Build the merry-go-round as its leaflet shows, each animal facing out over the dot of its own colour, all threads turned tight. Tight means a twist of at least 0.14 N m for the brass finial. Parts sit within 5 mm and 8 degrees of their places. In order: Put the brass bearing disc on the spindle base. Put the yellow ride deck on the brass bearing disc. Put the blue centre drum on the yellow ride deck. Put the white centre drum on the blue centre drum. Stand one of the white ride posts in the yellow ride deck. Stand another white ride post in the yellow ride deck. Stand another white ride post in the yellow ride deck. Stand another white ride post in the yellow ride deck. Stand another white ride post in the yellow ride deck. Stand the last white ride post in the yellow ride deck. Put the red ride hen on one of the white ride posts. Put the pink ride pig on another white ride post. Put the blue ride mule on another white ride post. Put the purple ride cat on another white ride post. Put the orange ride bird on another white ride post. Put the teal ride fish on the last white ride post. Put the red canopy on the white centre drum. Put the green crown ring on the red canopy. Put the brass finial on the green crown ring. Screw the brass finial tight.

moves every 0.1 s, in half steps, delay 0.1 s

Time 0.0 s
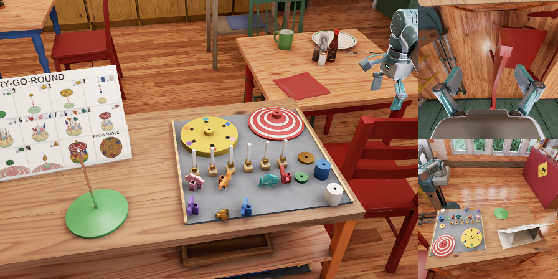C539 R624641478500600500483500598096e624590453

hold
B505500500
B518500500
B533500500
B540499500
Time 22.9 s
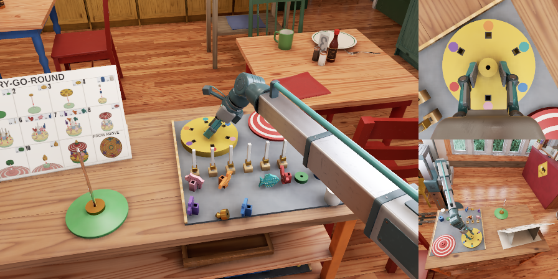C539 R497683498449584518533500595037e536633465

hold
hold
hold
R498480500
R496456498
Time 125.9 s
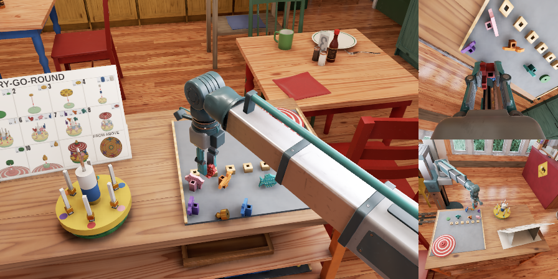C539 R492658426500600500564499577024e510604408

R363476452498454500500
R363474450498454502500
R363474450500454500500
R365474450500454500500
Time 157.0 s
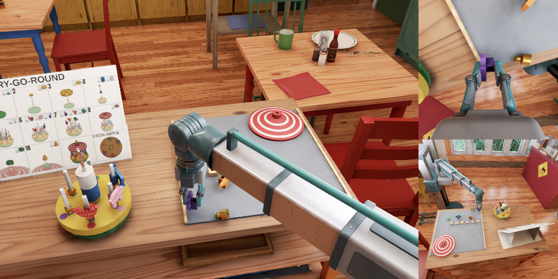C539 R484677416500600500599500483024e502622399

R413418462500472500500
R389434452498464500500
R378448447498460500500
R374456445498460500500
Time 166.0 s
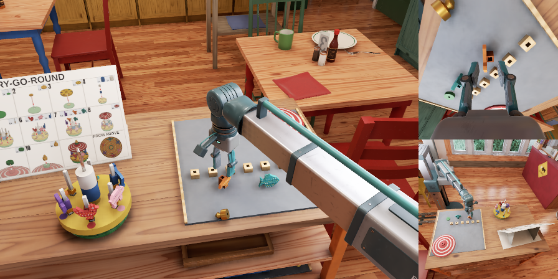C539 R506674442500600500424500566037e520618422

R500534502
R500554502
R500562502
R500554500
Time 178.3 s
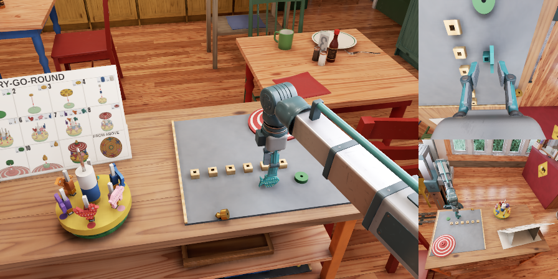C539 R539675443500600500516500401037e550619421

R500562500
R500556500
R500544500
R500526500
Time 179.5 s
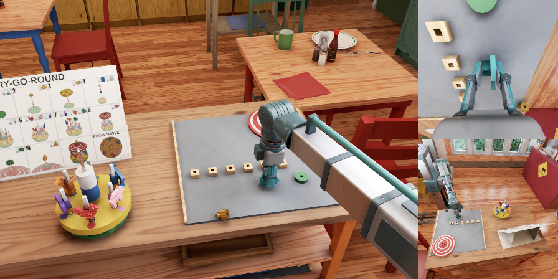C539 R539687443500600500516500401024e550629421

hold
hold
R498482500
R496462500500498500500
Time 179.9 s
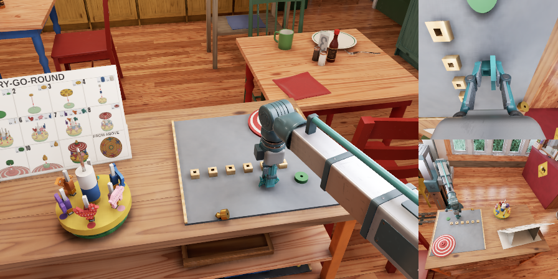C539 R539687443500600500516500401024e550629421

R478440498500484500500
R456432497500468500500
R426438495500446500500
R402452493500430500500
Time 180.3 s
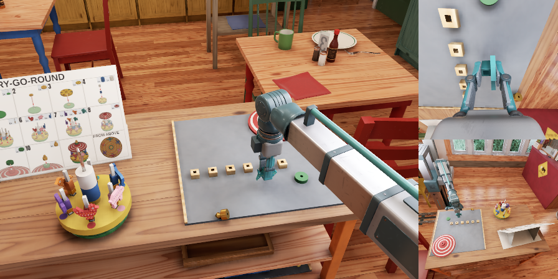C539 R535678443500600500526500403024e547622421

R386464492500418500500
R378468491500412500500
R376468491500410500500
R376468491498410500500
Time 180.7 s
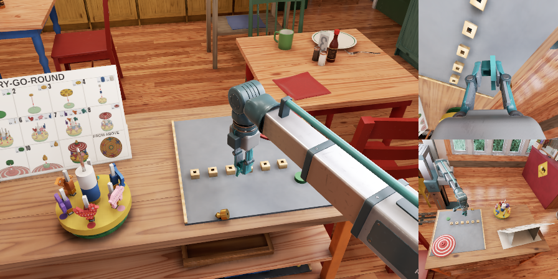C539 R517671442500600500566500425024e532616420

R376470491498410500500
R376470493498408502500
R376468493500408502500
R376468491500408502500
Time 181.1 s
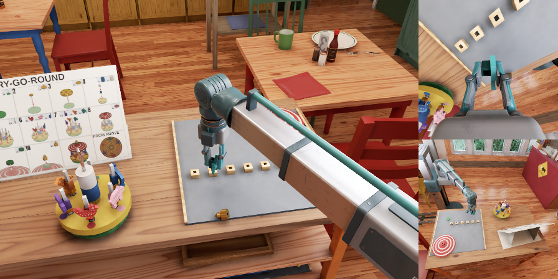C539 R497666441500600500594500467024e514612421

R376468491500410500500
R374468491500410500500
R374468491500408500500
R376468493500408500500
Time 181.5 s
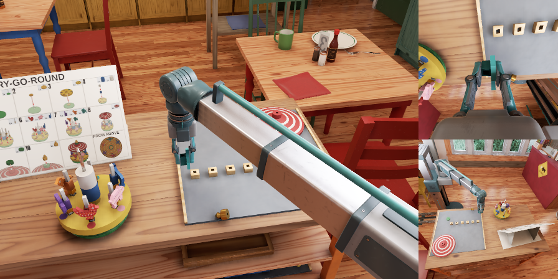C539 R476661440500600500598500518024e495607421

R376468491500408500500
R376468491500410500500
R376468491500410500500
R376468491500410502500
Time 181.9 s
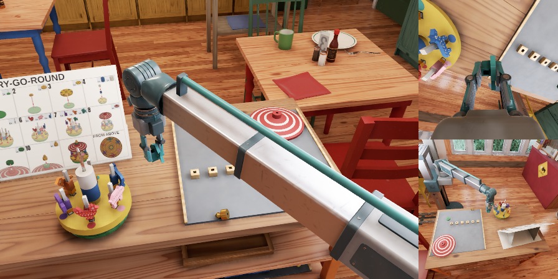C539 R456656438501600500577499564024e476602421

R376470493500408502500
R374470491500408500500
R376470491500410500500
R380470491500412500500
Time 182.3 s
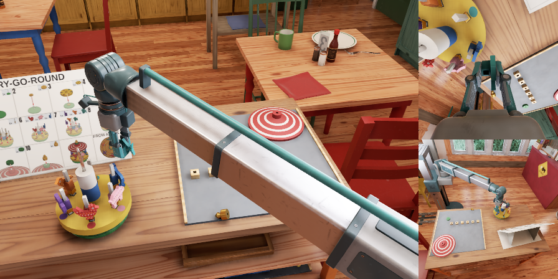C539 R436651437500600500535500594024e457598421

R394472494500422500500
R410478494500434500500
R438496496500454500500
R460510497500470500500
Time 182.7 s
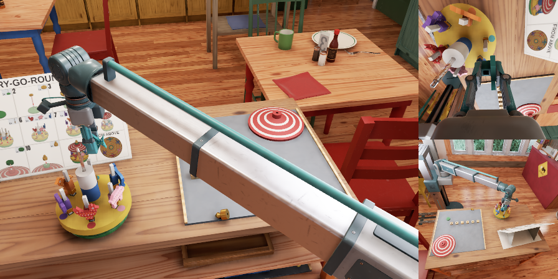C539 R419646436500600500492500600024e440593421

R482516499
hold
hold
R500500500500500502500
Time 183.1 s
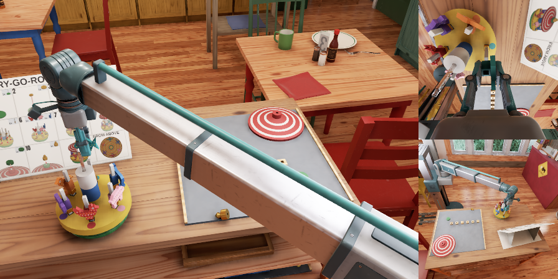C539 R415648436500600500483500599024e435595421

hold
hold
R500502500
R500508500
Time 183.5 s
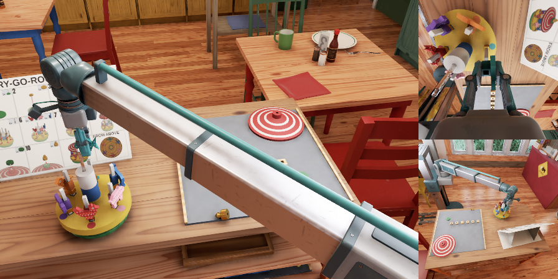C539 R415648436500600500483500599024e435595421

R498512500
R498514500
R498514500
R498516498
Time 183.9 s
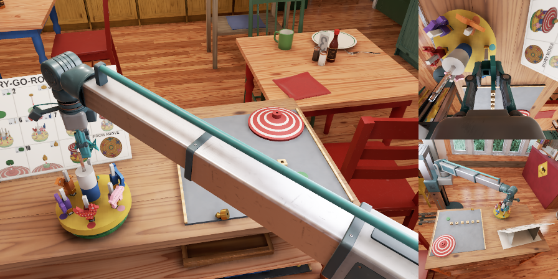C539 R415650436500600500483500599024e435596421

R498516498
R498516500
R500516500
R500514500
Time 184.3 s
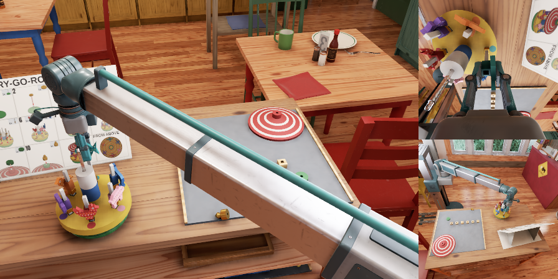C539 R415653436500600500483500599024e435598421

R500512500
R500506500
hold
hold
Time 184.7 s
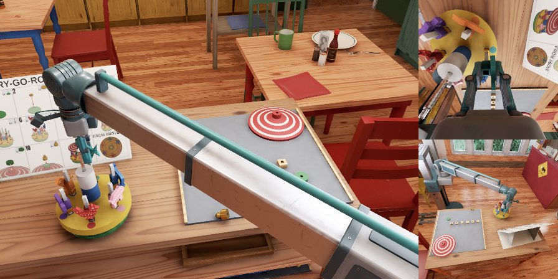C539 R415655436500600500483500599024e435600421

R500514500
R500532500
R500552500
R500564500
R500562500
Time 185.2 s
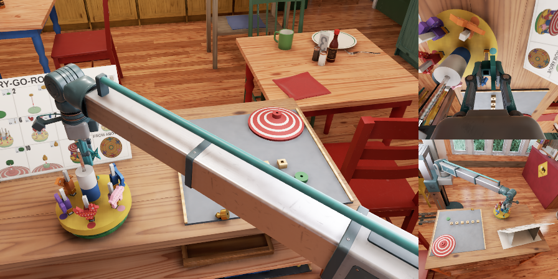C539 R415658436500600500483500599024e435604421

R500554500
R500538500
R500526500
R500514500
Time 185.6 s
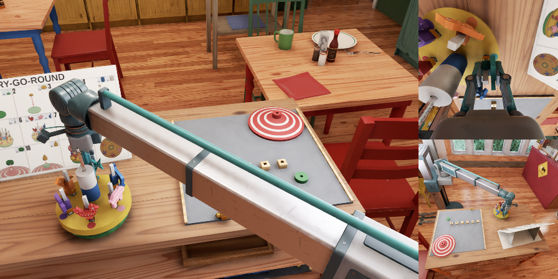C539 R415668436500600500483500599024e435612421

hold
hold
hold
R500500500500500500510
hold
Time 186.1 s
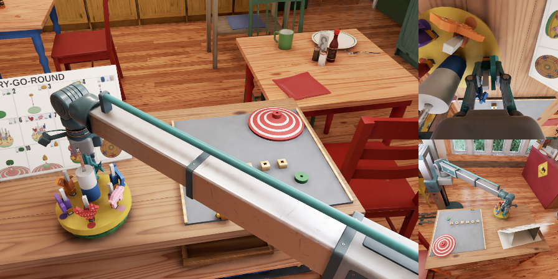C539 R415669436500600500483500599024e435614421

hold
hold
hold
hold
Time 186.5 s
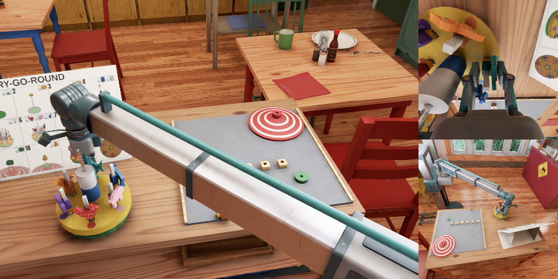C539 R415669436500600500483500599034e435614421

R500490500
R500470500
R500440500
R500410500
R512392507
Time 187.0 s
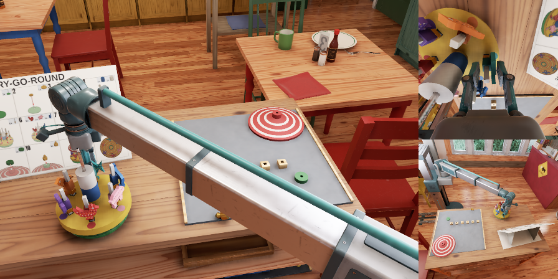C539 R415664436500600500483500599034e435610421

R529386516500504500500
R558408534500508498500
R585446550500512500500
R606484562500514500503
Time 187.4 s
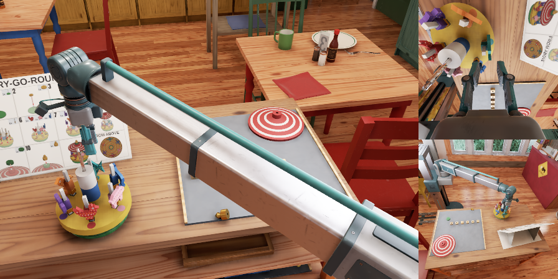C539 R420647439500600500485500599034e438594423

R617510569498516500500
R621520571500516500500
R621524573500516500500
R621524573500516500500
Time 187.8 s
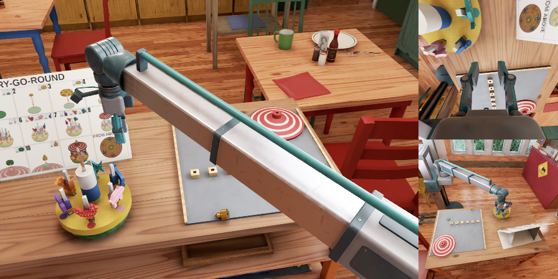C539 R439648450500600500494500600037e455594432

R621524571500516500500
R621524571500518498500
R621526571500518498500
R621526573500518498503
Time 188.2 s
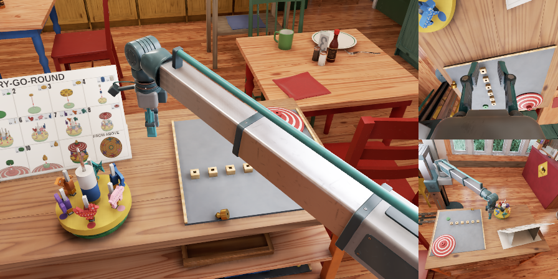C539 R459651461500600500504500600037e473597442

R621526573500516500500
R621524571500516500500
R621524571500516500500
R621524571500516500500
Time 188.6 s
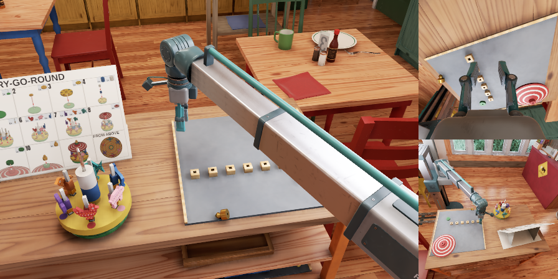C539 R479656473500600500513500599040e491601452

R621524573500516498500
R621524573500516498500
R621524571502516498500
R621526571502516500503
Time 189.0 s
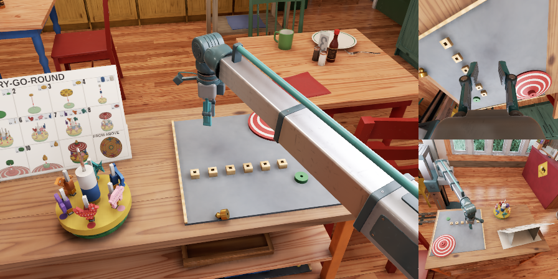C539 R498660485500600499522501598040e509604462

R621526571500516500500
R621526571500518500500
R621524573500518500500
R621524571500518500500
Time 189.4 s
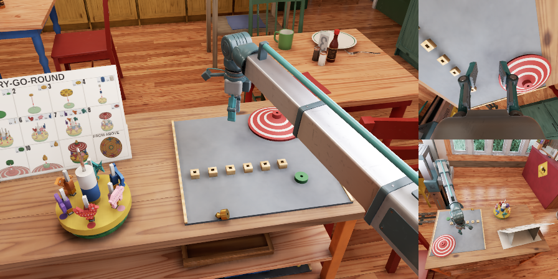C539 R518664496500600500531500595043e527608472

R621522573500516500500
R621524571500516498500
R621524571500516498500
R612524566500514498503
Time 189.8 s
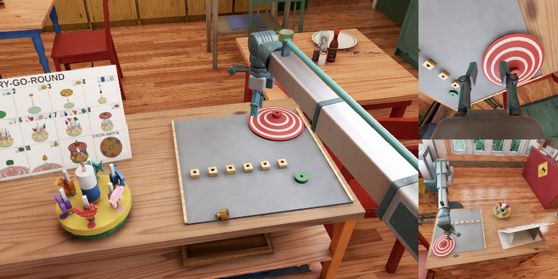C539 R538668508500600500540501592043e544612483

R598522557502512500500
R573524543502510500500
R548526528
R525524516
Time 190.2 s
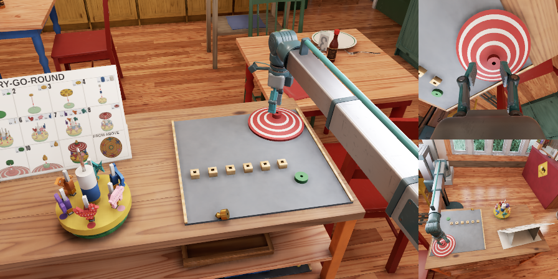C539 R554672517500600500546500589046e559615492

R512518507
R504508502
hold
hold
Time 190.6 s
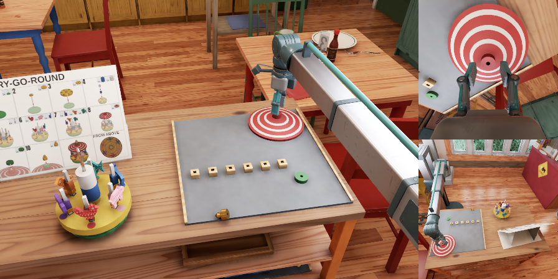C539 R556674518500600500547500588046e562618493

R500516498
R500532498
R500540498
R500536500
R500522500
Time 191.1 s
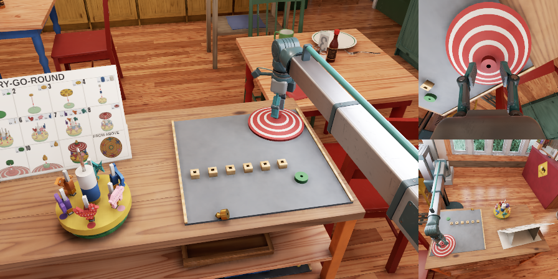C539 R556678518500600500547500588046e562621493

hold
hold
R500502500500502500475
hold
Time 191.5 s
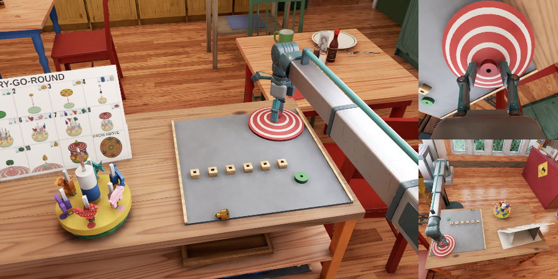C539 R556681518500600500547500588046e562624493

hold
hold
hold
hold
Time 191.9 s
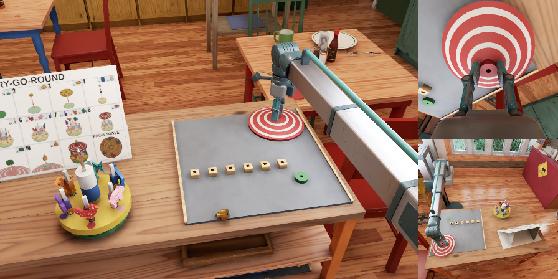C539 R556681518500600500548500588031e562624493

hold
hold
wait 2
R500480500
R498456498
